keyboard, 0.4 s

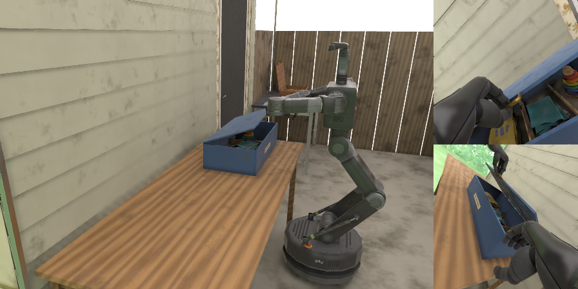R 560 600 2475, -31 93 -22, -76 -38 -53, 48, tips 15 15 125, 21 78 126, 4 79 126, -12 79 122, -27 82 109. L 346 503 2132, -41 90 14, 84 43 -32, 0, tips 16 -43 123, 20 -51 124, 4 -49 123, -12 -51 122, -27 -54 110. Base. Camera 1572, 0 31 95, 100 -1 0

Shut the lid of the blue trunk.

R> x1 L> d12 f43 s4 l1 thumb 0 -1 -1
